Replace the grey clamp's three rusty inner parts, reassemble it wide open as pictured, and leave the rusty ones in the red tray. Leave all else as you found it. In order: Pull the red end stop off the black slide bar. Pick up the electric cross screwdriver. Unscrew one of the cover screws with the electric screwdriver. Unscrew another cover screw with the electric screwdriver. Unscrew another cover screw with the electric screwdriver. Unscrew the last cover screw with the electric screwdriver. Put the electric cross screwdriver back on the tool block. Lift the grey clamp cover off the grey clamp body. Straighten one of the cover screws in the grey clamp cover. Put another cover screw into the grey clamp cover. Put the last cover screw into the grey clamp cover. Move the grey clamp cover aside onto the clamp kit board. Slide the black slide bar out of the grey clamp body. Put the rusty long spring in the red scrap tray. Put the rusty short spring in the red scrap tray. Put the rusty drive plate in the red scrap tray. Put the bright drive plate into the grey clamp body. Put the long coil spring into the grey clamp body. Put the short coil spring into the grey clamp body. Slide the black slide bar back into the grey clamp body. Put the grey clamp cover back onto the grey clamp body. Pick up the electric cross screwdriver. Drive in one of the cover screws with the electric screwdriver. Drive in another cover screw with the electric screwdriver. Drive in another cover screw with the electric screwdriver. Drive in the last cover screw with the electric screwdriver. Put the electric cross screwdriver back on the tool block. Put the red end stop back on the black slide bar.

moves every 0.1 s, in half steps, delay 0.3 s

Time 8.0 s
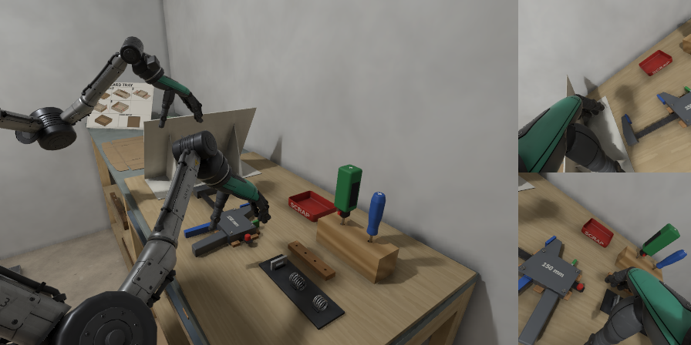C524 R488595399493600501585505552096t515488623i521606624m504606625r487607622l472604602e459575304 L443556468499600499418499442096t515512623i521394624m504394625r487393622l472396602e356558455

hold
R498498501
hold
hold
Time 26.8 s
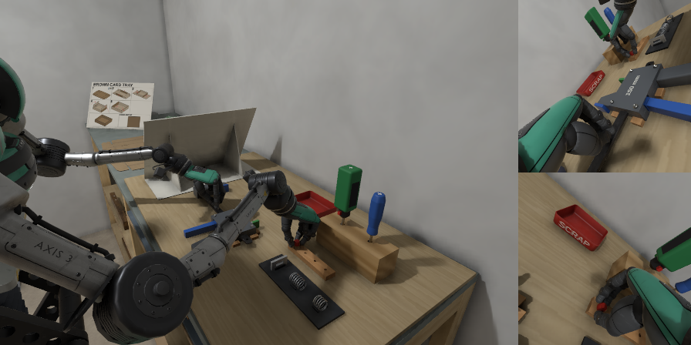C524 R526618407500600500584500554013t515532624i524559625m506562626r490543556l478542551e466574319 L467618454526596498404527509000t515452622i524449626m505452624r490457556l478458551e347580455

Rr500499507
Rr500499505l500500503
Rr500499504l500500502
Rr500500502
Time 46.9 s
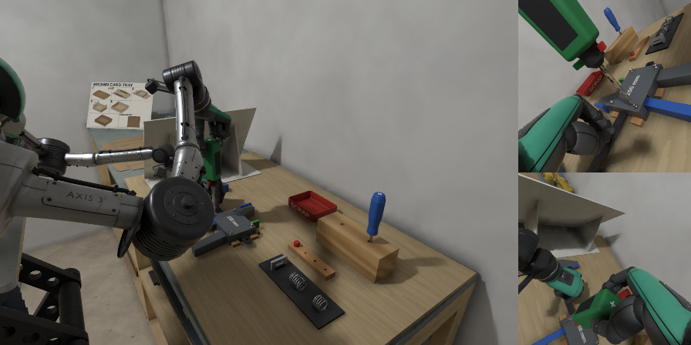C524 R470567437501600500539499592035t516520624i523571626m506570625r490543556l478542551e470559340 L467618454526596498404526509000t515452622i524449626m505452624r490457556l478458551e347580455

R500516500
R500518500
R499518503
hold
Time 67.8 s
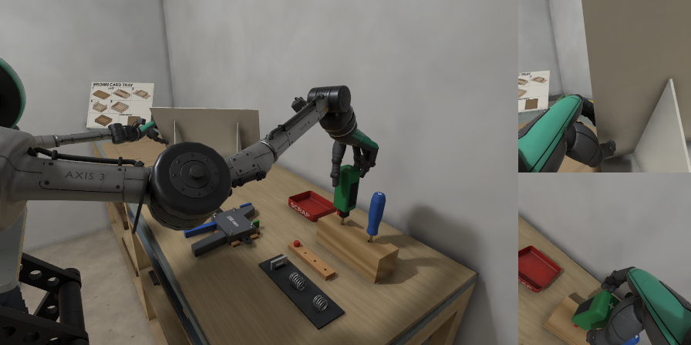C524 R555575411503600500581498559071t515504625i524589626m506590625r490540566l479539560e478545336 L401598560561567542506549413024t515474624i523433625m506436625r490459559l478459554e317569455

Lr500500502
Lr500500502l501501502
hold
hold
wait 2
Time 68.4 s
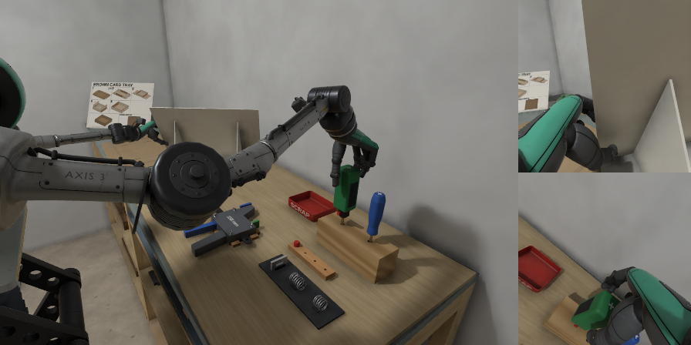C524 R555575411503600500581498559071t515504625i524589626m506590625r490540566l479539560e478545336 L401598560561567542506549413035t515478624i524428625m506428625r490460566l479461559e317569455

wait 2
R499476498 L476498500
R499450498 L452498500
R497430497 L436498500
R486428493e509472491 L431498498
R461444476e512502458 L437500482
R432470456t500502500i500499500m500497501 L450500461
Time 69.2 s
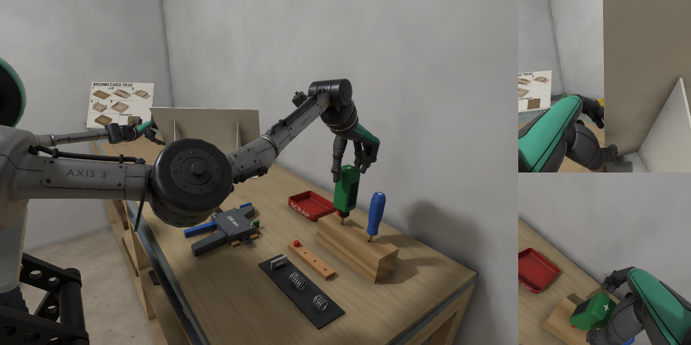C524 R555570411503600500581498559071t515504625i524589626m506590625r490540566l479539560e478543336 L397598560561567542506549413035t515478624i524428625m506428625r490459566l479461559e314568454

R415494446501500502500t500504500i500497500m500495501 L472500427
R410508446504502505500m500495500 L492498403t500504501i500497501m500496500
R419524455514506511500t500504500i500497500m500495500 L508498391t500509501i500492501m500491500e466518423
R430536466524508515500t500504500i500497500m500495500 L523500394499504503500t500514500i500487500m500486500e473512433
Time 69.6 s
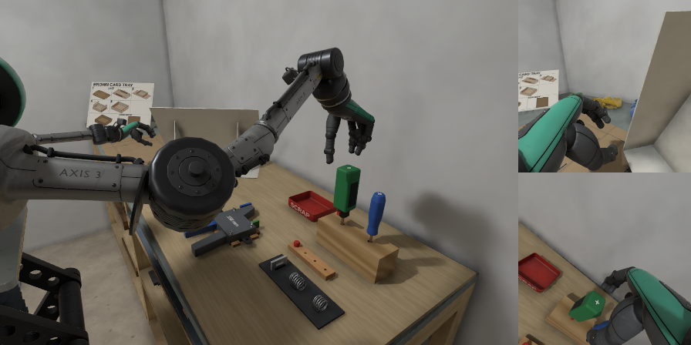C524 R547559407504600500581497559070t515504625i524589626m506589625r490540566l479539560e480543329 L384598556561567542506549413035t515478624i524428625m506428625r490459566l479461559e305566448

R438546473530510519500i500497500m500495500 L544502402497510508500t500517500i500484500m500484500e478498461
R439550477531510521500t500504500i500497500m500495500 L560502410498516514500t500518500i500483500m500483500e482482493
R439552477531510521500t500504500i500496500m500494500 L574502415497520519500t500518499i500486500m500483499
R437554476533510520500t500504500m500494500 L578502419496520519500t500514498i500487498m500485499
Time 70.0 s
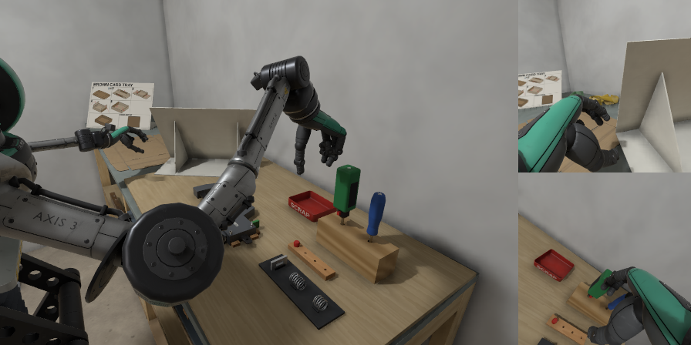C524 R530562398499599510583495556060t515509625i524585626m506582626r490540566l479539560e478555312 L384598535561568542505549413052t515486625i524420626m506419626r490459566l479461559e298569432

R437554476532510518500t500504500i500496500m500494500e445542421 L580500423496520519500i500491498
R437554476530510519500t500504500i500495500m500494500 L580500423497520519500m500496500
R437554478530510519500t500504500i500495500m500494500 L580502423497520519500e523480557
R437554478532510518500t500504500i500494500m500494500 L581502422495518518500e532480567
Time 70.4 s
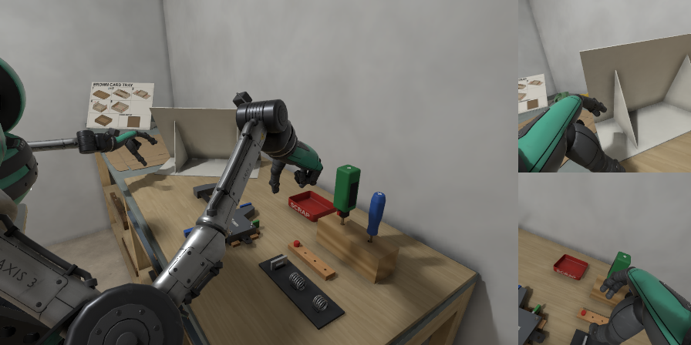C524 R517573394488593533587494548049t515514625i524581626m506575626r490540566l479539560e469567297 L398599516556576533489547412095t515509624i524399625m506398625r490459566l479461559e296565434

R437554478532510518500t500505500i500494500m500494500 L581500422495518518500e543482573
R437554478530510519500t500505500i500493500m500494500 L580502423496520519500
R440552479530510517500t500505500i500493500m500494500 L578500424497520519500
R443550480529510516500t500505500i500493500m500494500 L578500424497518519500
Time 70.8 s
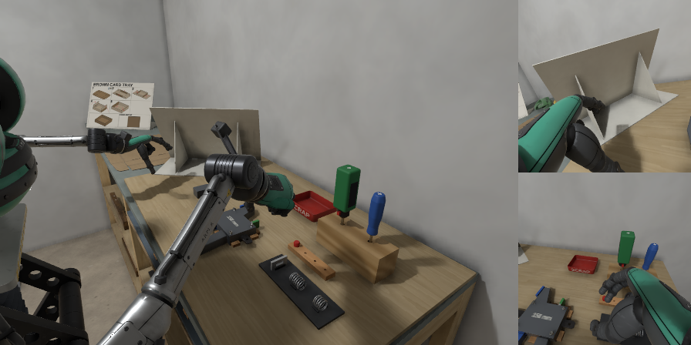C524 R503584391480581555591495540038t515518625i524575626m506568626r490540566l479539560e454575281 L414599499550583524471542414096t515512623i524394624m506394625r490459566l479461559e301562446

R453542484524508514500t500505500i500493500m500494500 L578502424496518519500
R466528489517506510500t499506500i500493500m500494500 L580502423496520519500
R484514494t499506499i500493499m500494499 L581502422495520518500
R495506498t500506499i500493499m500494499 L581502422497520517500
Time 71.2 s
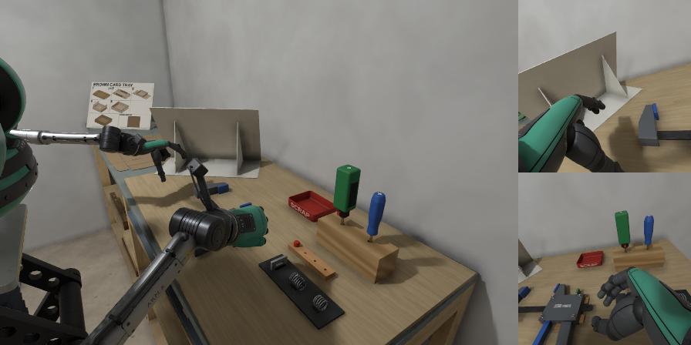C524 R490594387476564573594498533024t516524625i524566626m506560626r490540566l479539560e436580271 L430600483540590517454535418096t515512623i524394624m506394625r490459566l479461559e314563458

R500502500501500502500t500505500i500494500 L581500422497518517500
Rt500504500i500495500m500498500 L581500422497518519500
Rt500504500i500495500 L581500420497520519500e613524483
R500498500t500505500 L581502420495520518500e609514480
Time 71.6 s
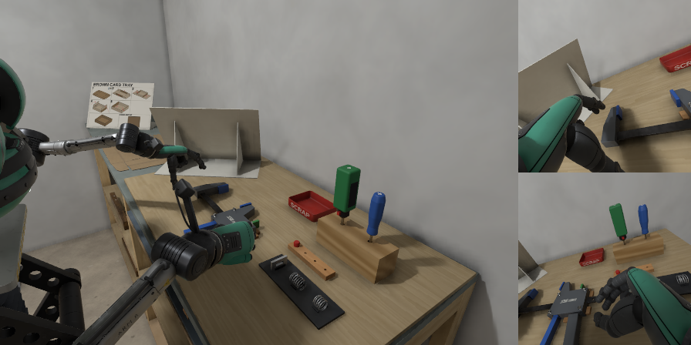C524 R485598386476557578595500530008t515531624i524557625m506552625r490540566l479539560e429580268 L447601466529595509439526425096t515512623i524394624m506394625r490459566l479461559e334575458

Rt500505500 L580502423495518518500e609506474
Rt500505500 L580502423497518517500
Rt500505500 L578502424497518517500
Rt500504499i499498499m500498499 L571504429497516517500
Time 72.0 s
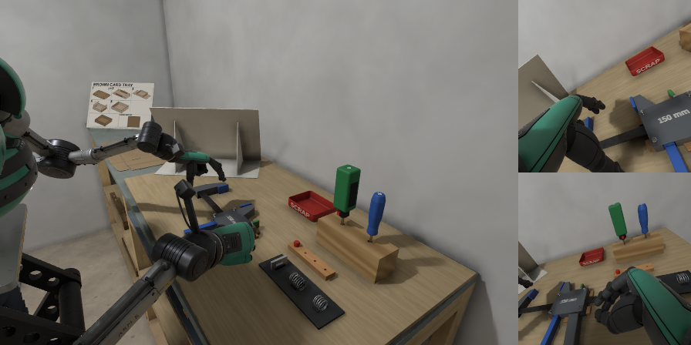C524 R485598386475557578595500530000t515536624i524551626m506550625r490540566l479539560e429580268 L463601449516599504426515434096t515512623i524394624m506394625r490459566l479461559e358581454

Rt502516494i498492497m499492496r500501498l500500498 L552514449499512512500
Rt502520491i497490496m499490495r500500497l501500497 L528526470498508505500
Rt501511496i499494498m499495498r500500497l501501497 L509520490
Rt500501500i500499500m500499500r500500497l501501497
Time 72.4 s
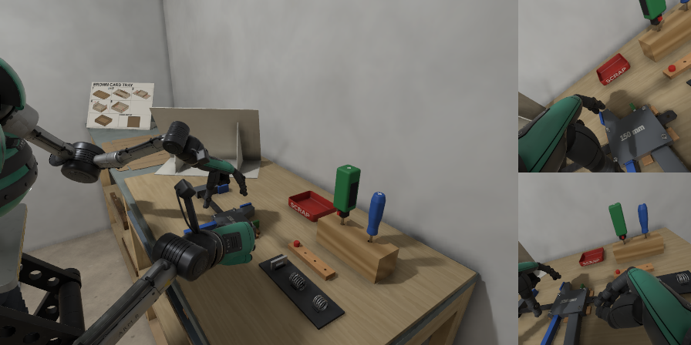C524 R485598386475557578595500530000t515541625i524551626m506551625r490540566l479539560e429580268 L479602433503600500417503444096t515512623i524394624m506394625r490459566l479461559e380580446

Ri500498499r500500497
Rt500501499i499499499m500500499r500500497l500500498 L500500500
Rr500501498l500500499
Rt500503499r500501500
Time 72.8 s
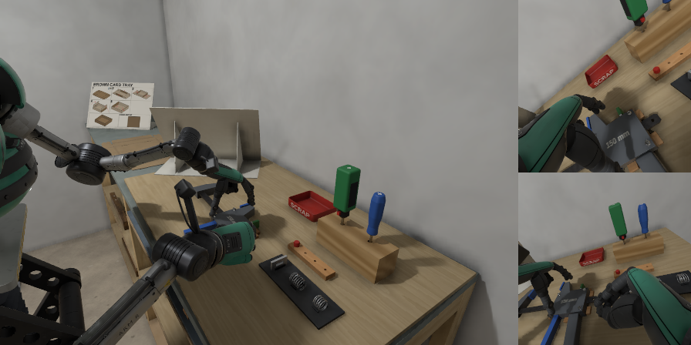C524 R485598386475557578595500530000t515542624i524550626m506549625r490540563l479540556e429580268 L482606429500600499415500447096t515512623i524394624m506394625r490459566l479461559e383580443

R500498500i499498499m500499499 L500498500
Rm500498500e503508501 Le504506505
Rt500503499e506518499 L501496502e510514507
R500498500e508528499 Le512524508
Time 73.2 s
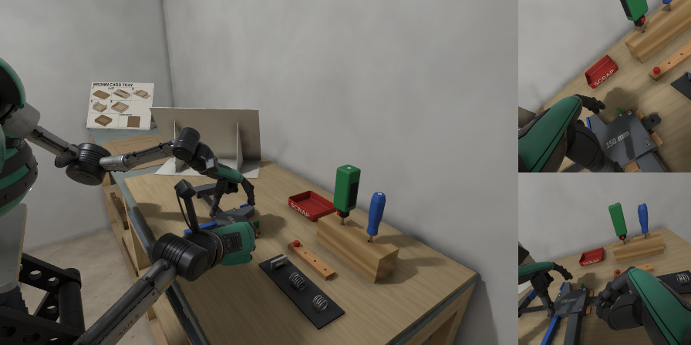C524 R485598386475557578595500530000t515541624i524550625m506550624r490541560l479540554e429580268 L482606429501600499415500447096t515512623i524394624m506394625r490459566l479461559e383580443

Rm500499499e511530500 Le514528507
Re513532499 Le516532506
R500498500e513534499 Le518532507
R500500500e513532501 L499498498e518530507
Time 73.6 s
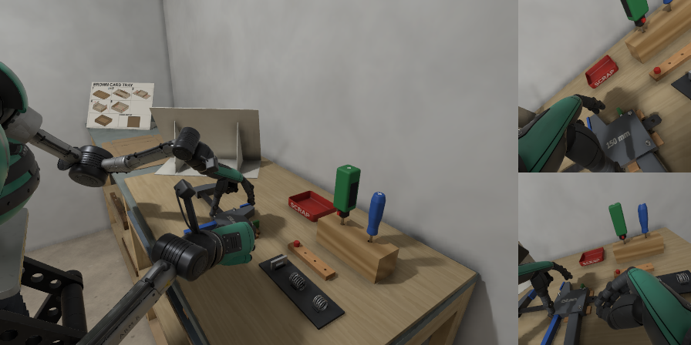C524 R485598386475557578595500530000t515541624i523550625m506549625r490541561l479540554e430583268 L482606429501600499415500447096t515512623i524394624m506394625r490459566l479461559e384583445

Re511528500 L499500498e516526506
R500500500e509522500 Le512522503
Re506514499 L500500500
hold
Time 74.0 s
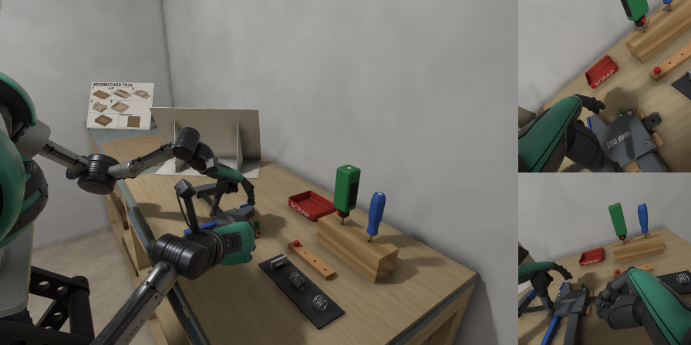C524 R485598386475557578595500530000t515542624i523550625m506550625r490541561l479540554e432590268 L482606429501600499415500447096t515512623i524394624m506394625r490459566l479461559e388590446

hold
hold
hold
hold
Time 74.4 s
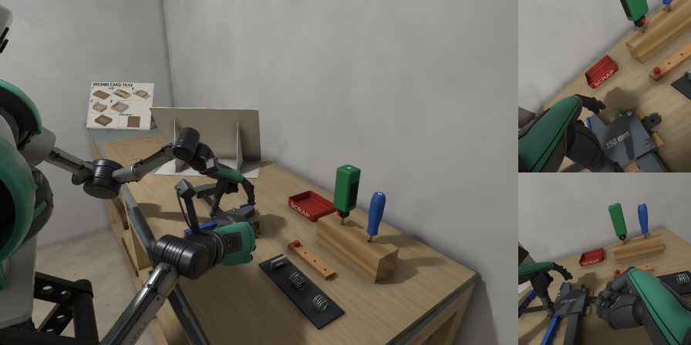C524 R485598386475557578595500530000t515542624i523550625m506550625r490541561l479540554e434594268 L483606429501600499415500447096t515512623i524394624m506394625r490459566l479461559e389593447

R487510519 L499518503501500502500
R473522538 L499536503
R459532560 L499546503
R449538573 L500544500502500499500
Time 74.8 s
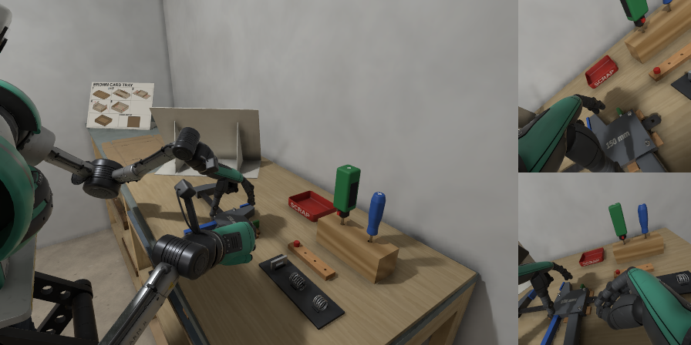C524 R485598386475557578595500530000t515542624i523550625m506550625r490541561l479540554e433593268 L483606429501600499415500447096t515512623i524394624m506394625r490459566l479461559e389593446

R449540573 L500540500
R456540563 L500532500t500498500i500507501m500503500
R469536544 L500520500t500492501i500513501m500509500
R484534527 Lt500487501i500515501m500513500
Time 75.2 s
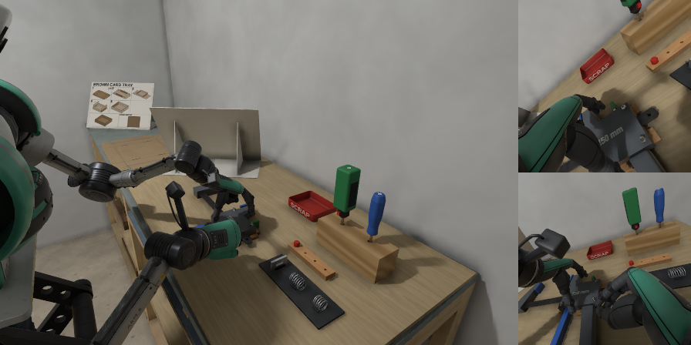C524 R476606399475557578595500530000t515542624i523550625m506550625r490541561l479540554e430602278 L482615429500600500415500447096t515512623i524394624m506394625r490459566l479461559e387595446

R495534513 Lt500485501i500511500m500512500
R501532506 Lt500494500i500502500m500502500
R501520502 Lt500492502i499505501m500501501r500500499l500500499
Lt501480501i499512501m500507500r500500497l500500498
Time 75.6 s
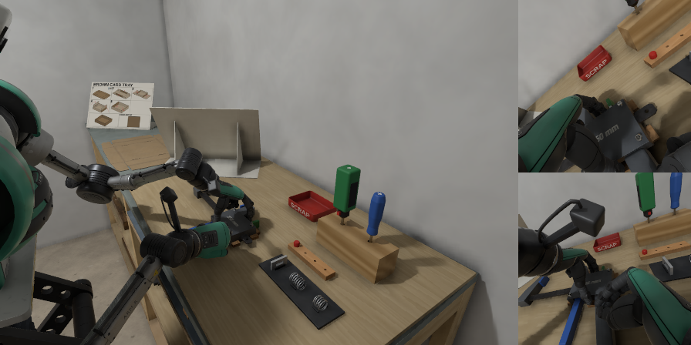C524 R471613408475557578595500530000t515542624i523550625m506550625r490541561l479540554e424608287 L483619430500600500415500447081t515502624i524407625m506405625r490459566l479461559e385597445

Lt502468499i499519500m500514499l501500497
Li499519500r500500497
Lt502468498i499521500m499515499r500500497l501499498
L500500500l500500498
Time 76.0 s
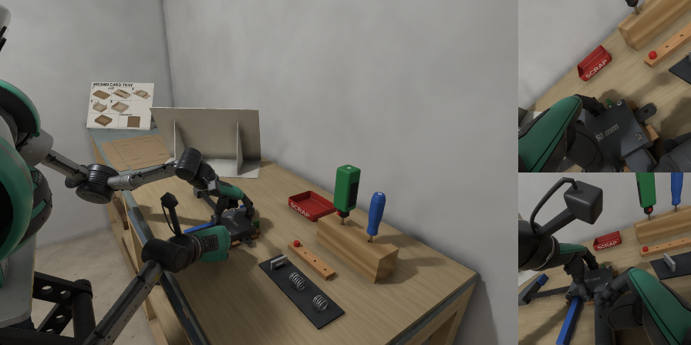C524 R471615408475556579595499530000t515541624i523550625m506549624r490541561l479540554e423608288 L482618429500600501415500447077t515499625i524407625m506406626r490459564l479461558e385596445

Lr500500497l500500498
Ll500500498
Lr499500497l500499498
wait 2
L500492500m500514499r500499498l500499498
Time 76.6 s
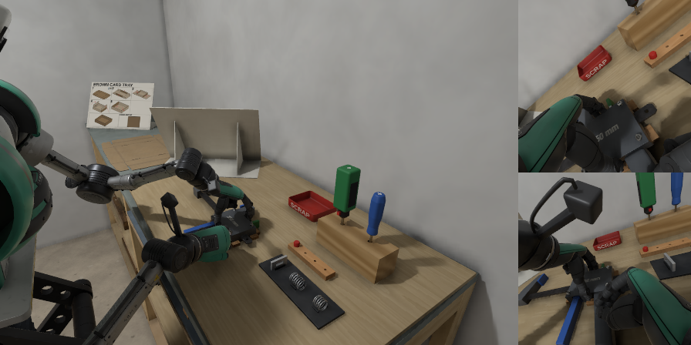C524 R471615408475556579595500530000t515541624i523550625m506549624r490541561l479540554e423608288 L482619430500600500415500447076t515498625i524408625m506407625r491460559l479460554e385597445

Rt501503499 L500484500
Rm500500501 L500480500
L500478500r500498499
L500470500
L496462502
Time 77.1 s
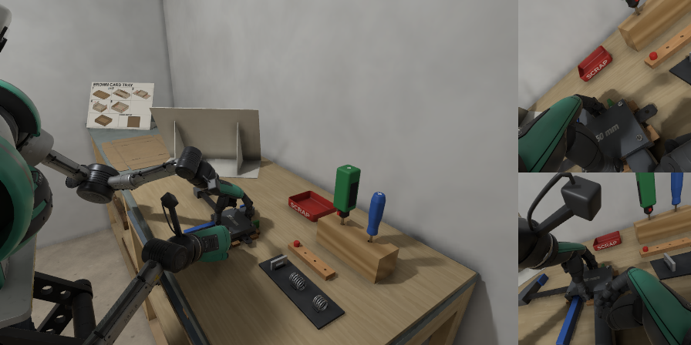C524 R471616408475556579595500530000t515541624i523550625m506549624r490541561l479540554e423608288 L482617430500600501415500447076t515498625i524408625m507407625r490459557l478459551e385596445

L476462511
L452470519
L425488529e439506536
L408500534
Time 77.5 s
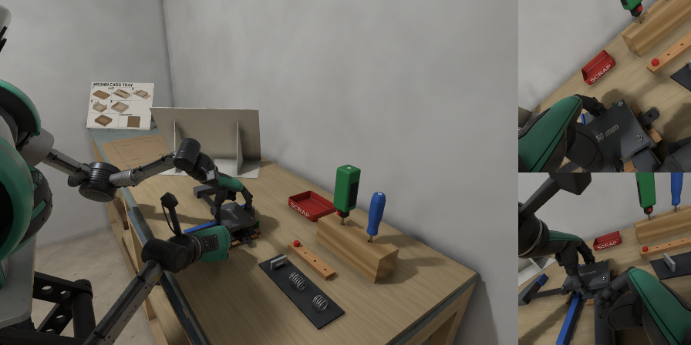C524 R471615408475556579595500530000t515541624i523550625m506549624r490541561l479540554e423608288 L482611430500600501415500447076t515499625i524408625m507407625r490457556l478459551e387595446

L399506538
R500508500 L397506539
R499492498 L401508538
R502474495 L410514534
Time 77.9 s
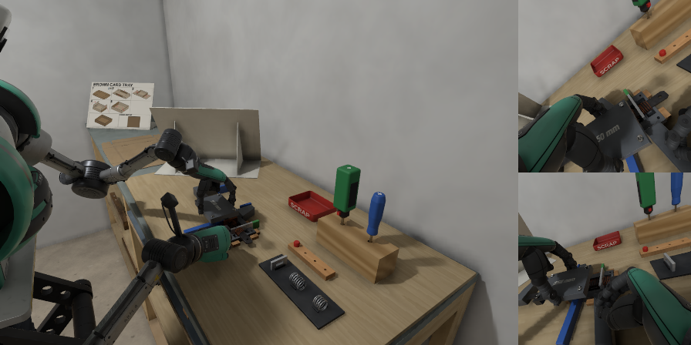C524 R471615408475556579595500530000t515541624i523550625m506549624r490541561l479540554e423608288 L468608435501600501415501447076t515499625i524408625m507407625r490457556l478459551e375596452

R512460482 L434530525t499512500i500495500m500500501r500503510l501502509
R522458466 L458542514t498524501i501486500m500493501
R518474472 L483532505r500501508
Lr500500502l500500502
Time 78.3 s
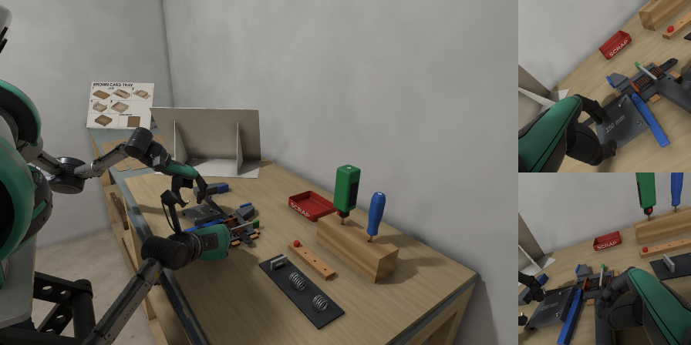C524 R471613408475557578595500530000t515541624i523550625m506550625r490541561l479540554e424608288 L447609443501600500415501447030t517469624i523427625m506420624r490457556l478459551e353595458

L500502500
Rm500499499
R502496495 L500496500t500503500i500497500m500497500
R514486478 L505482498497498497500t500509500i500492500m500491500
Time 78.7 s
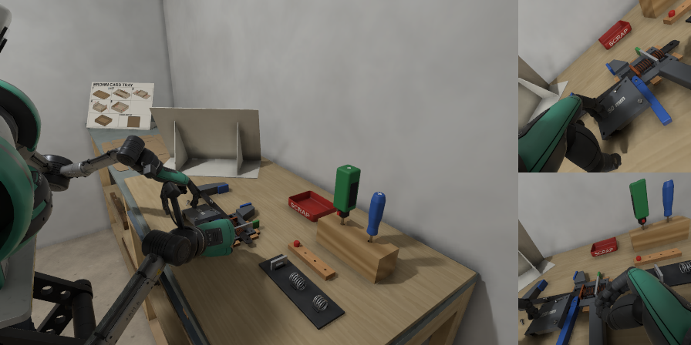C524 R474608403475557578595500530000t515541624i523550625m506550625r490541561l479540554e427606284 L442615444500600500415500447063t515492625i524414625m506414625r490460566l479461560e344594459

R523480463 L510468498494498496500t500514500i500487500m500486500
R526478460 L513460499493498494500t500516499i500487500m500484500
R520480467 L513460499493498494500
R512488482 L508464499494496496500i500495499
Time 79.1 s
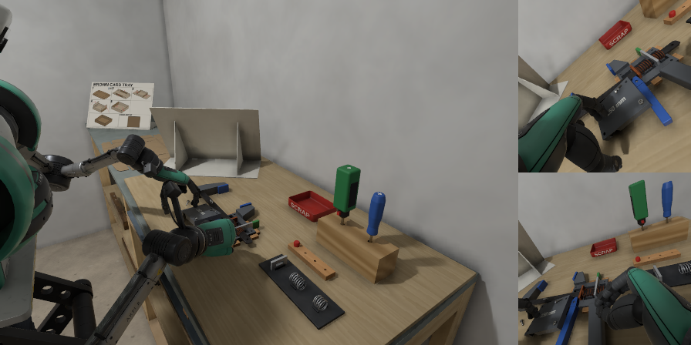C524 R475607401475557578595500530000t515541624i523550625m506550625r490541561l479540554e428605282 L442614444501600499416500446071t515496625i524410625m506410626r490460566l479461560e345594459

L506472499497498497500
L504486500
L502494499499500498500
hold
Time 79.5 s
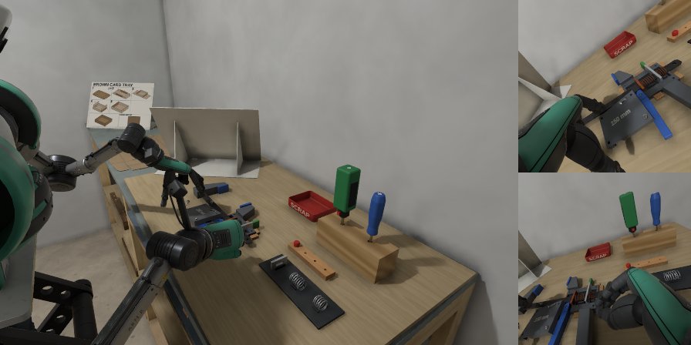C524 R479603395475557578595500530000t515541624i523550625m506550625r490541561l479540554e431601276 L445606444504600495417501445096t515511623i524396625m506394626r490460566l479461560e349594459

hold
Li499500500
Li498500500m499510500
Li495500500m498532493
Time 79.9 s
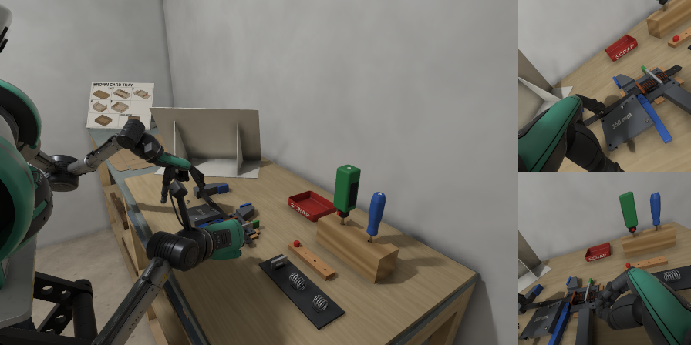C524 R479603395475557578595500530000t515541624i523550625m506550625r490541561l479540554e431601276 L446604444506600494417501444096t515512623i524395624m506394626r490460566l479461560e350594459

Li493500499m499557467
Li494500499m501548452
Lm501525460
hold
Lm500501494
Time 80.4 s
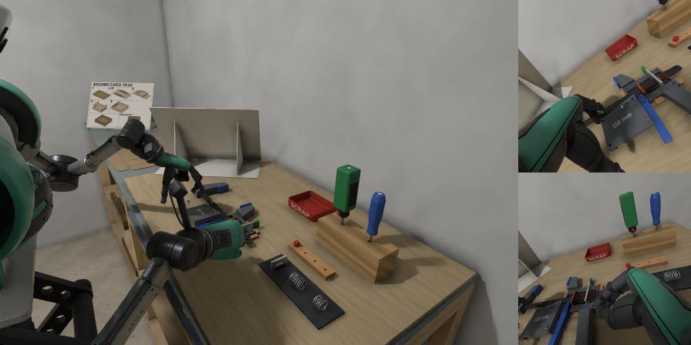C524 R479603395475557578595500530000t515541624i523550625m506550625r490541561l479540554e431601276 L446604444506600494417501444083t515512623i519395624m505432615r490460566l479461560e350594459

hold
hold
hold
R512492482 L505500502494498496500t500490501i499513502
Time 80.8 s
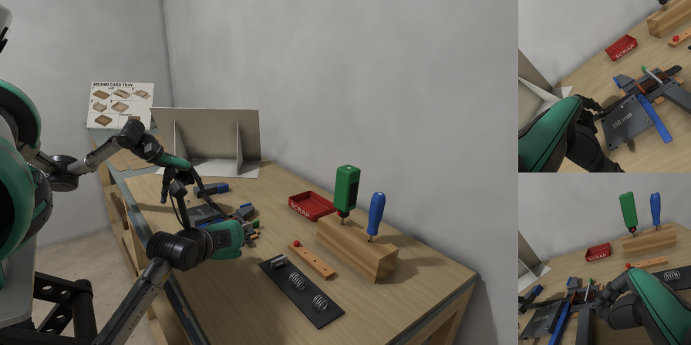C524 R479603395475557578595500530000t515541624i523550625m506550625r490541561l479540554e431601276 L446604444506600494417501444071t515512623i516395623m506457575r490460566l479461560e350594459

R524486461 L511500504488494492500t500484501i499518502
R541482440497500499500 L518500505481492487500t500485501i499517501
R555480432495498498500 L519500504477490482500t500488500i500513500
R567480433486496493500 L522502505474488481500t500487500i500512500
R573486439475492489500 L523502507473488479500t500487500i500512500
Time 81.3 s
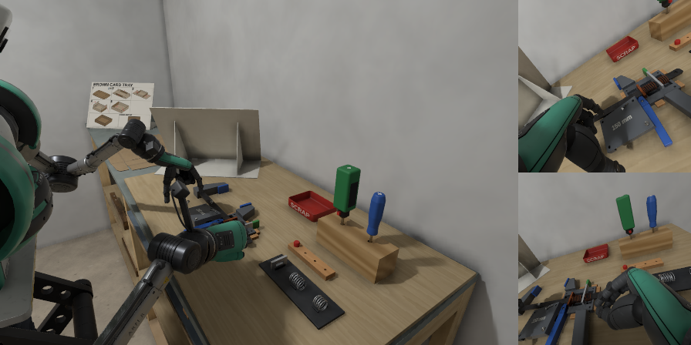C524 R482601391475557578595500530000t515541624i523550625m506550625r490541561l479540554e431598273 L447604444508599490418501443056t515502624i515406625m506457574r490460566l479461560e350595458

R579492445469490485500 L525502506473490479500t500488500i500512500
R580496449467490484500 L525502506473490479500t500491500i500512500
R579498447467492484500 L525502506473488479500t500491500i500505500
R579498447467492484500 L522504505473488479500t500495500i500503500
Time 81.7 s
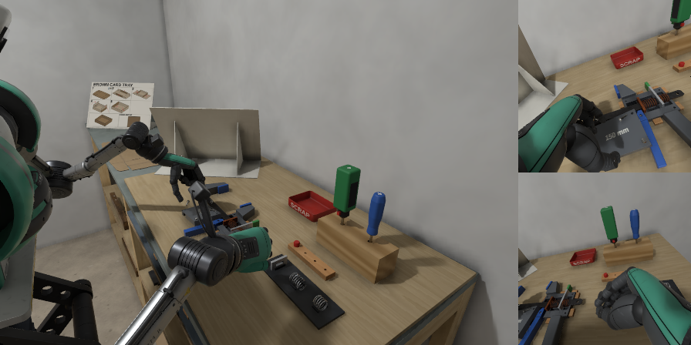C524 R495598377476566572594499533000t515541624i523550625m506550625r490541561l479540554e439585263 L452604444523594473423501436031t515486624i515423625m506457574r490460566l479461560e347598454

R580498449469492483500 L522504505474488481500t501492498i501511497m500499499r500500499l500500499
R580498449469492483500 L519504504476488480500t500499500i500503500m500499500r500500501l500501500
R580498449467490484500 L517506503478490481500t500496499i500503499r500499500l501500500
R578496450467490484500 L512510503483492486500t501485496i502512496m500500498r500499498l500500498
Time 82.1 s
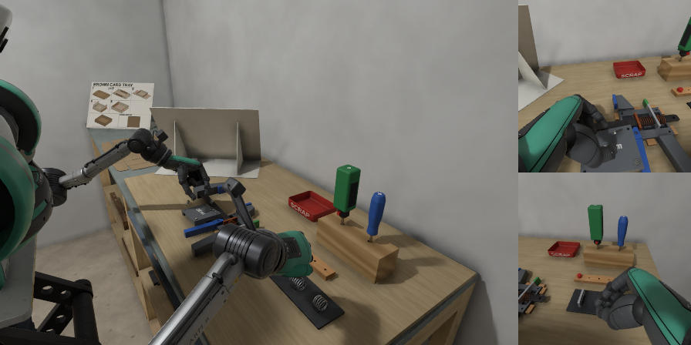C524 R512598365480583552592497539000t515541624i523550625m506550625r490541561l479540554e451573261 L458604445539582458428498430016t515475624i515432625m506457574r490460566l479461560e344602448

R578496450469492483500 L510512502488494492500t500500501i500500501m500500501r499500500l500499500
R579498452469492483500 L509514500494498496500t501493499i501507499m500500499r500500499l500500499
R577500452469492485500 L504522500t499508502i498491502m500500502r500500502l500500501
R573500457470492487500 L502524499i499493501r500500501
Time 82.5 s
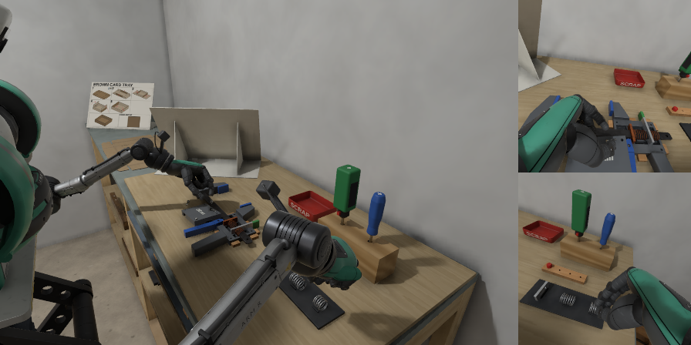C524 R529597353487594530589497546000t515541624i523550625m506550625r490541561l479540554e459564263 L462605445551569449433495426004t515468623i516440623m506456573r490459565l479461559e343605442

R556500464475494489500 L500524500
R540498476483496490500 L500522500
R520500487490498493500 L498514501
hold
